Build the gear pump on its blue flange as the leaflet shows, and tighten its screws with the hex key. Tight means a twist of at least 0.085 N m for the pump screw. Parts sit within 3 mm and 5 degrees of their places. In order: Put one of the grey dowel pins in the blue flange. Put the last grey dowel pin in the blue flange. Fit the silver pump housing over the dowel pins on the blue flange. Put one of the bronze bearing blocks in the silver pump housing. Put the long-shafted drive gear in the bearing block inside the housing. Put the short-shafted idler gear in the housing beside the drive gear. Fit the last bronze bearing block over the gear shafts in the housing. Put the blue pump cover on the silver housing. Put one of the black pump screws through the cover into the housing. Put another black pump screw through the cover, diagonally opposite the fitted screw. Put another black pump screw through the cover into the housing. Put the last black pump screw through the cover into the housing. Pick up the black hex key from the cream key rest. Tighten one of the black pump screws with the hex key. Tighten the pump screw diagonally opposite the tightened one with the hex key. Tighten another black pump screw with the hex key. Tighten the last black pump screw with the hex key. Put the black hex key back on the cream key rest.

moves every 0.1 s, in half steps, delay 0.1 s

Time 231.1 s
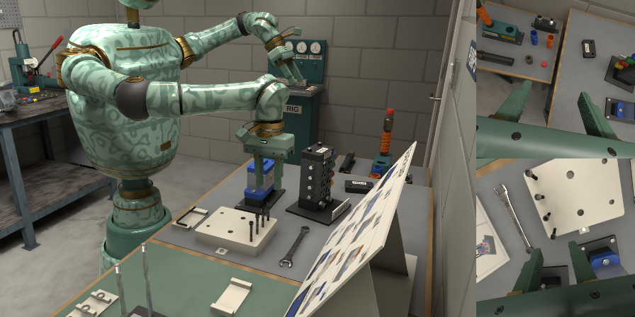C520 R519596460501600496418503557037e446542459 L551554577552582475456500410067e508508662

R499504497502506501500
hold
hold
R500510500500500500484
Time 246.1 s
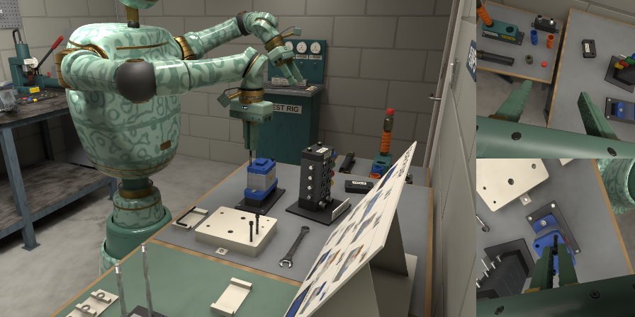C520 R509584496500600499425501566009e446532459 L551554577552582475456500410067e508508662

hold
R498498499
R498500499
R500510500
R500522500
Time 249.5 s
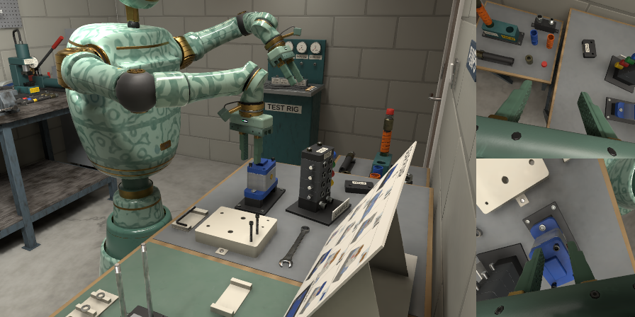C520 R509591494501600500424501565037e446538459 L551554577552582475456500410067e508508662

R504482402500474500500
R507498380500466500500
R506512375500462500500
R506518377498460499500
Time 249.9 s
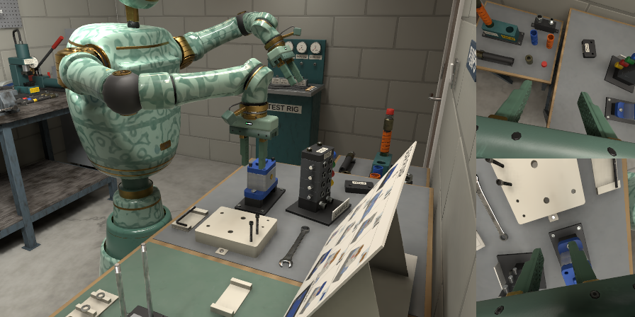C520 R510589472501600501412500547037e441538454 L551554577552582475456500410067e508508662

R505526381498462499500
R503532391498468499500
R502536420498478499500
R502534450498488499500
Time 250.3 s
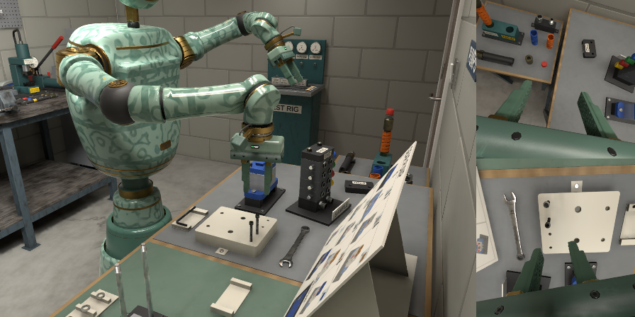C520 R511595447500600501403500523037e439543453 L551554577552582475456500410067e508508662

R501520477498494499500
hold
hold
hold
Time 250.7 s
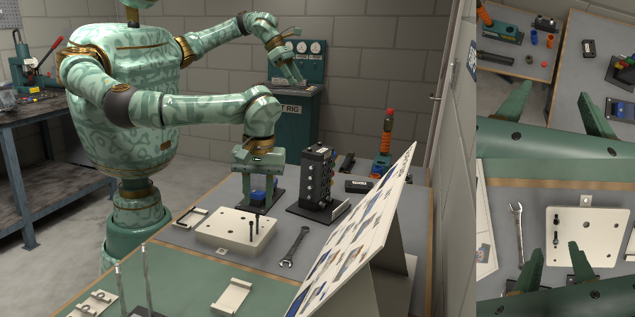C520 R511598443500600500402500519037e440545454 L551554577552582475456500410067e508508662

R500510500500500500484
R500520500
R499522502
R499520502498500499500
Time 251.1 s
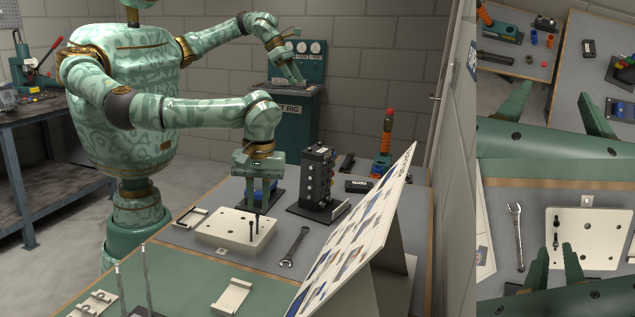C520 R511601443500600500402500519021e440546455 L551554577552582475456500410067e508508662

R499518502
R500516500
R500514500
R500510500
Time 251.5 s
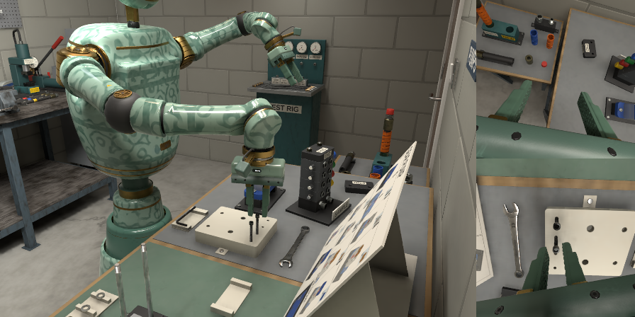C520 R512605443500600500402500519021e440548455 L551554577552582475456500410067e508508662

hold
hold
R498498499500500500479
hold
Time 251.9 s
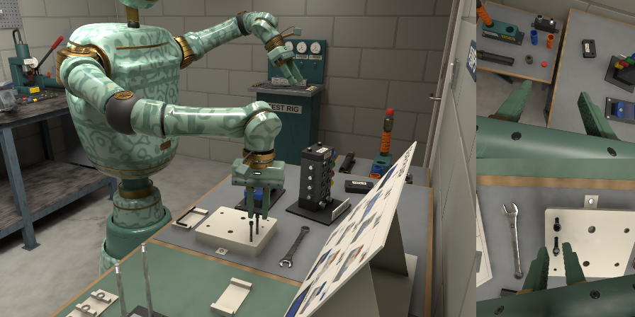C520 R512606443500600500402500519016e440549456 L551554577552582475456500410067e508508662

hold
hold
R499500502
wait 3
R498490499
R498478499
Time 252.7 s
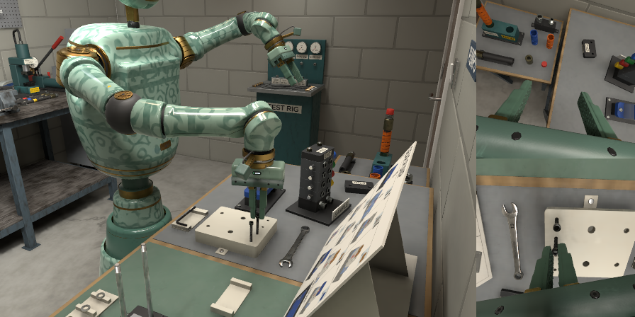C520 R512606443500600500402500519009e440549456 L551554577552582475456500410067e508508662

R500464500
R500456506
R502448524
R505440546
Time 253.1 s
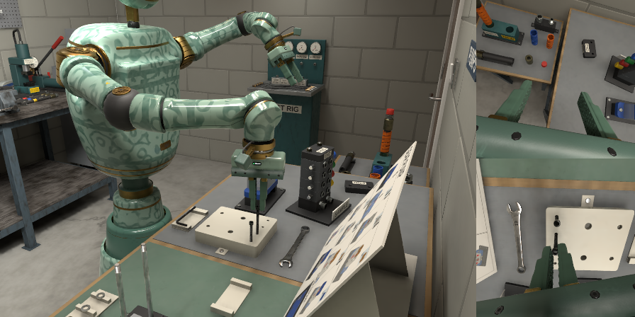C520 R511600443500600500402500519009e440546455 L551554577552582475456500410067e508508662

R508440577
R511440599
R513444610
R514450613
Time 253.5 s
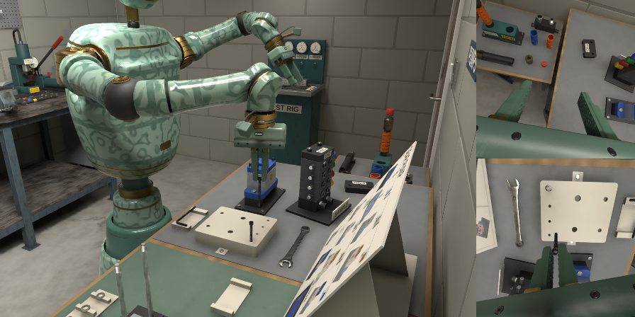C520 R514585461501600499402501519009e443538456 L551554577552582475456500410067e508508662

R514458613
R513464610
R510478590
R505490565
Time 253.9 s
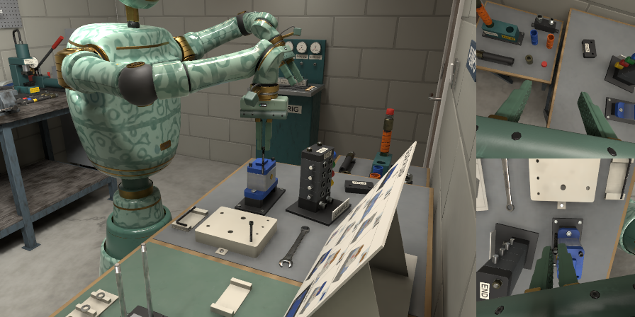C520 R517578482500600499402500519009e448533461 L551554577552582475456500410067e508508662

R504496533
R501498511
hold
hold
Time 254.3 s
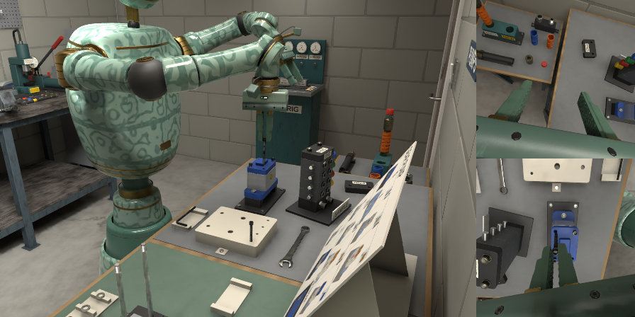C520 R518576491500600500402500519009e451532464 L551554577552582475456500410067e508508662

R498506499500498500500
R499514497499496497500
R501514498
R498512499
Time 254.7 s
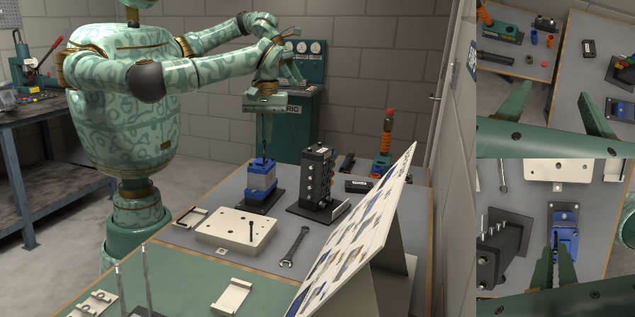C520 R518578491501600499402501517009e451533464 L551554577552582475456500410067e508508662

R498514499
R498520499
R498530499
R500538500
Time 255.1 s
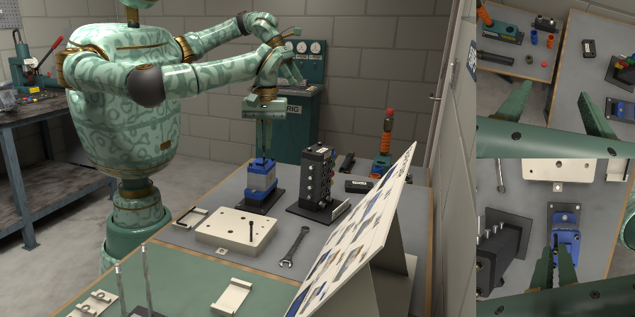C520 R518583491501600499402501518009e451536464 L551554577552582475456500410067e508508662

R499540502
R497540501
R498536499
R498530499
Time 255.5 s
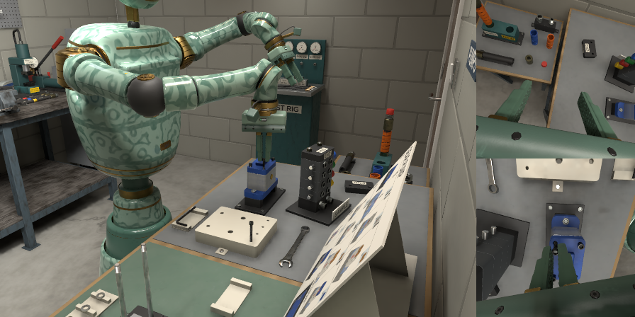C520 R518592491501600499402501517009e450542464 L551554577552582475456500410067e508508662

R499520502
R500514500
hold
hold
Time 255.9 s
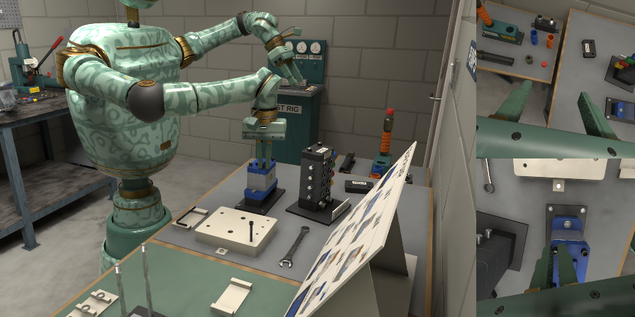C520 R518596491502600499402502517009e450544464 L551554577552582475456500410067e508508662

hold
R497502501499500502510
R497502501499500502508
hold
R498498499
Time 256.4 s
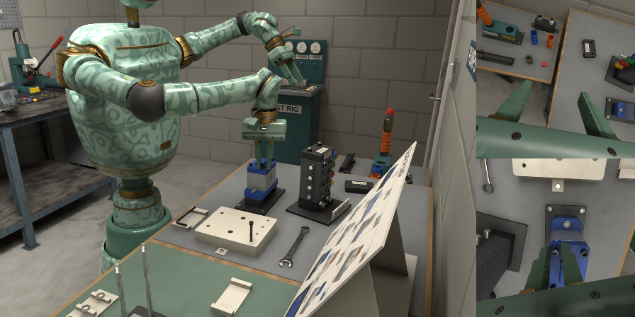C520 R518596491501600499402501517017e450544464 L551554577552582475456500410067e508508662

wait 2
R500490500
R500476500
R496466488500500500520
R491464463
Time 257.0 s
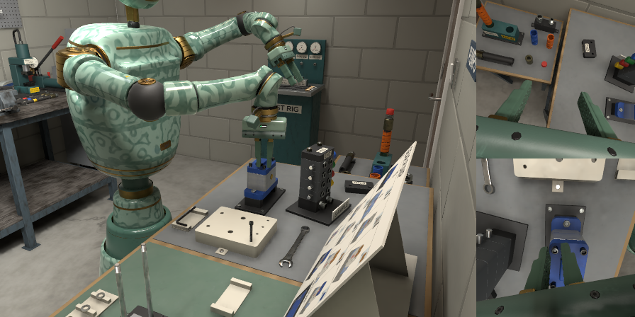C520 R518594491501600499402501517017e450543464 L551554577552582475456500410067e508508662

R488474435
R484486410
R481498394
R480506392
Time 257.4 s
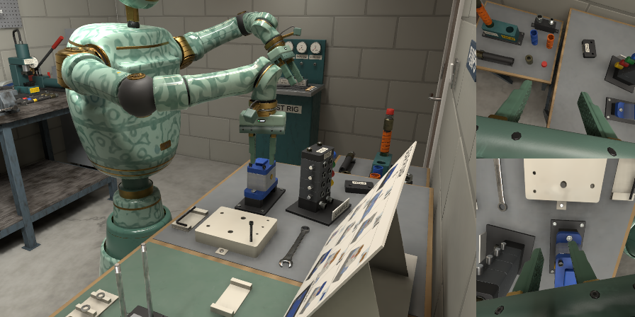C520 R515588478501600499402501517037e446540459 L551554577552582475456500410067e508508662

R480512392502500501500
R479518394
R480522396
R483526401
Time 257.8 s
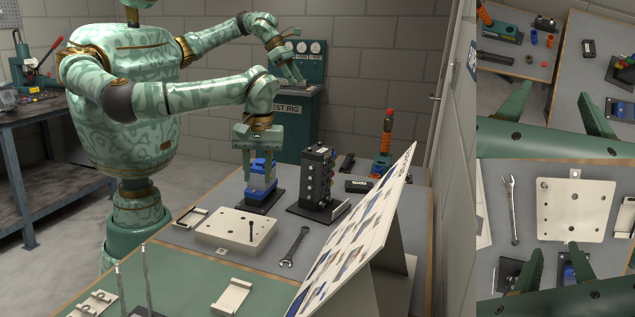C520 R511591454500600500402500517037e439542453 L551554577552582475456500410067e508508662

R485530419
R489530446
R495524471
hold
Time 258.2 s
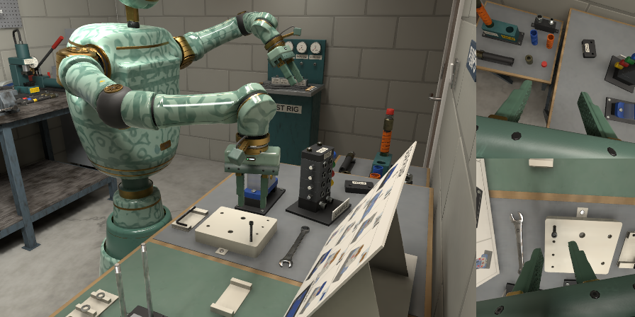C520 R508598436500600501402500517037e437546453 L551554577552582475456500410067e508508662

hold
R499498502
hold
R497504501500500500484
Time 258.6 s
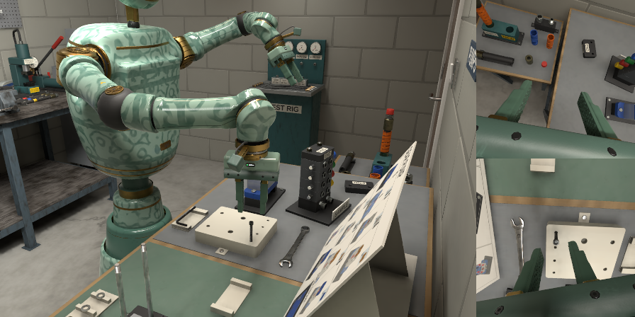C520 R508598435500600500402500517037e437546453 L551554577552582475456500410067e508508662

R499514502
R499520502
R499522502
R500520500
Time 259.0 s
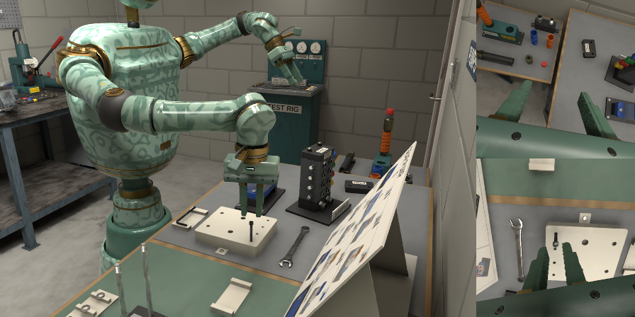C520 R508601435500600500402500517021e437547453 L551554577552582475456500410067e508508662

R500516500
R498514499
R498512499
R499508502
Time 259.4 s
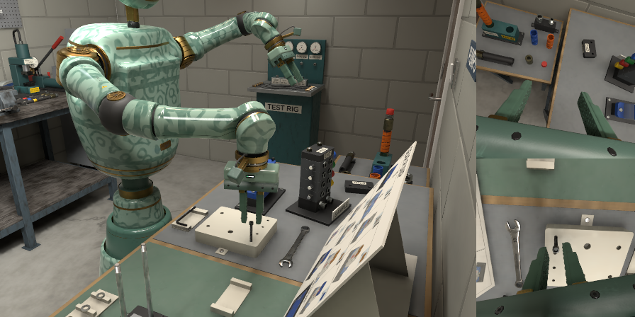C520 R508605435500600500402500517021e437549453 L551554577552582475456500410067e508508662

R499502502
hold
R498498499499500502479
hold
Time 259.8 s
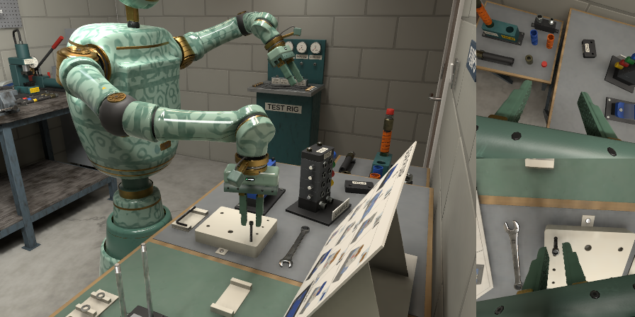C520 R508606435500600500402500517021e438549454 L551554577552582475456500410067e508508662

hold
hold
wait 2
R500488500
R500476500
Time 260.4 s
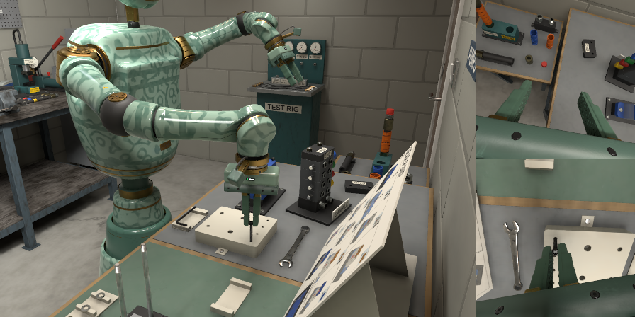C520 R508606435499600500402499517009e438549454 L551554577552582475456500410067e508508662

R499466502
R499458502
R500446506e496466492
R501434515e496462492
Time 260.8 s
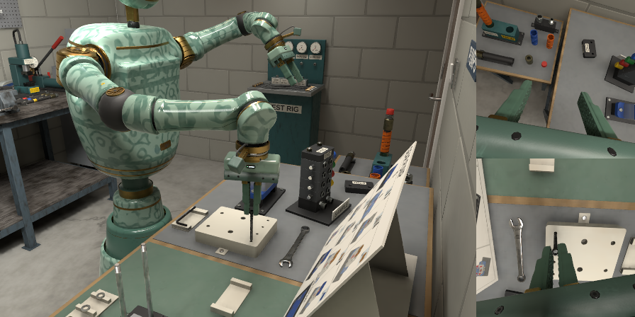C520 R508598436500600500402500517009e438546453 L551554577552582475456500410067e508508662

R502420537
R506414563
R509422585
R510436601
